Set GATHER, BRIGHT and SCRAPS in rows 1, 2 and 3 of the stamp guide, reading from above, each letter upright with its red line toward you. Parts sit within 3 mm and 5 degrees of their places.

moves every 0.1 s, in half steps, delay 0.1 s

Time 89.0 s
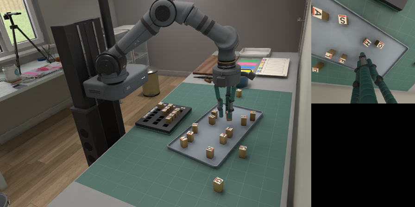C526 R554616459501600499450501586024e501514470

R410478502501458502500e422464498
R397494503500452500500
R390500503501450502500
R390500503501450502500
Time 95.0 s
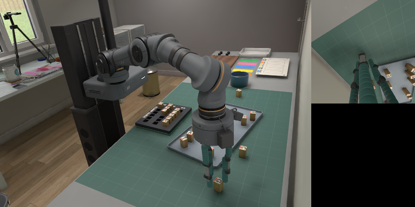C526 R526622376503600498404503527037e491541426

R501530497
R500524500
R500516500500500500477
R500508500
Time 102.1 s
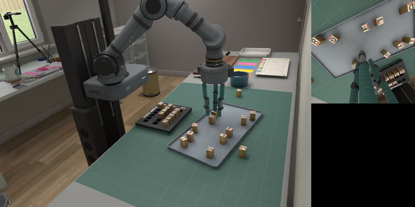C526 R545618463499600500461500408037e497512472

hold
hold
R501514502
R504526502
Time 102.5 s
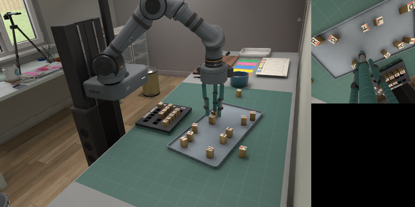C526 R545619463500600500461500408037e498512472

R503532501
R503528501
R498524501
R500516500499500498477
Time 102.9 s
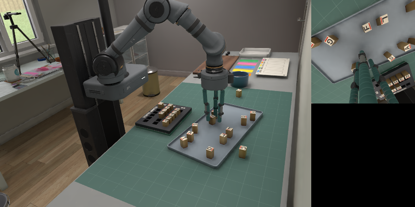C526 R545625463500600500460500408037e500515472

R500508500
R500502500
hold
hold
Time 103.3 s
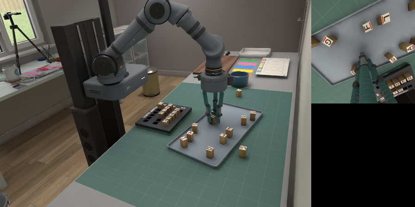C526 R545626463500600500460500408025e500516472

hold
hold
hold
R496496501
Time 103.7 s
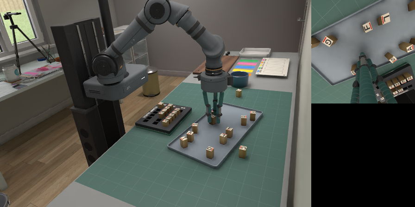C526 R545626463500600500460500408024e500516472

R478478503500512500500
R454454506500526500500
R422438513501544502500
R397436518501560502500
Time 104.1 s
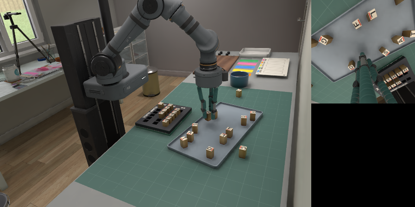C526 R536618465501600499444500417024e490508473

R382454520501570502500
R375476520501574502500
R373492522501574502500
R376500522502572503500
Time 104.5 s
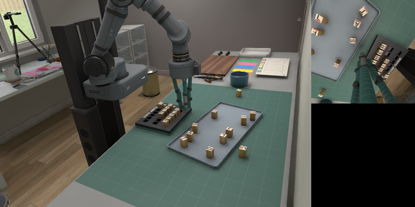C526 R510611469501600499409500458024e467497476

R386502520502566503500
R401502517501558502500
R427502512501544502500
R452506508501528502500
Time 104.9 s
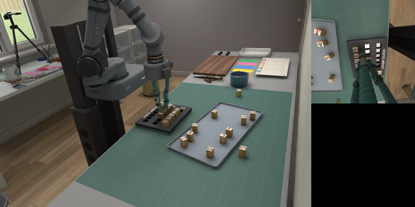C526 R488612473501600499400501499024e451493479

R479522504501514502500e498510504
R494538502e520520501
R500536500e522518500
R502524499e514514500
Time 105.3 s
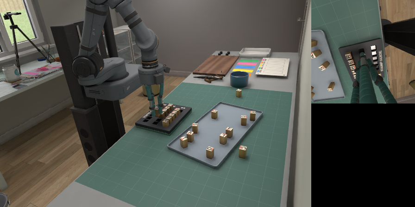C526 R486618474499600499400499505024e453496479

R500510500
hold
hold
R503504501500502500500
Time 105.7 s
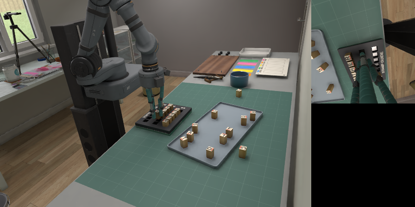C526 R486619474500600499400500505024e454496479

R504508502503502501500
R504510502503502501500
R501510502
R498512501
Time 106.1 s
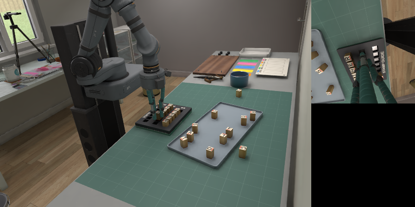C526 R486621474499600500400499507024e456497479

R500516500
R500518500
R501518502
hold
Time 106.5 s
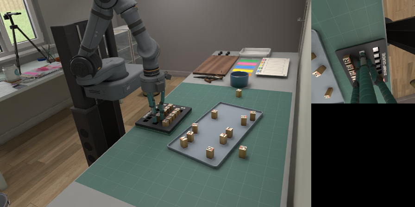C526 R486625474499600500400499507024e459499478

hold
hold
R501502502500500500513
hold
hold
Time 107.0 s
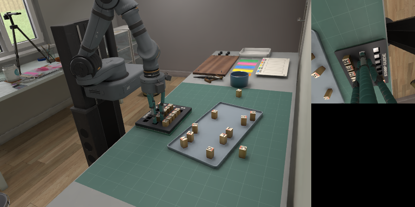C526 R486625474499600500400499507026e459500479

hold
R499500498
hold
hold
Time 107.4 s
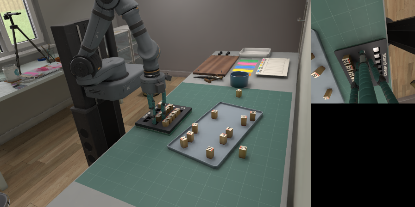C526 R486625474500600500400500507037e459500478

hold
R500476500
R501456497500498500500
R508458483500490500500
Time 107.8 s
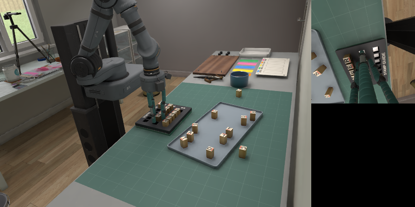C526 R486620474500600500400500506037e455497479

R520474465500478500500
R535488441500462500500
R544498421500450500500
R549500408498442501500
